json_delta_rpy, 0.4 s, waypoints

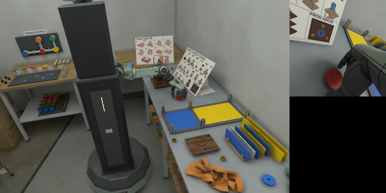R 15 -574 25, 0 0 -100, -52 -85 0, 47, tips 19 11 149, 19 101 150, 8 52 90, -13 48 80. Base. Camera -1233 -145 885, 83 -10 -54, -17 -98 -7

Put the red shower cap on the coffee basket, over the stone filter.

{"arm": {"position": {"x": 0.3, "y": 0.0, "z": -8.2}, "rotation": {"roll": -0.1, "pitch": -0.1, "yaw": 0.0}, "grip": 0.41, "thumb": {"thumb_x": -0.1, "thumb_y": -0.2, "thumb_z": 0.0}, "index": {"index_x": 0.0, "index_y": 0.2, "index_z": 0.0}, "middle": {"middle_x": 0.0, "middle_y": 0.0, "middle_z": -0.8}, "ring": {"ring_x": 0.0, "ring_y": 0.0, "ring_z": 0.1}}, "base": {"forward": 0.1, "left": 0.0, "turn_left": 0.0}}
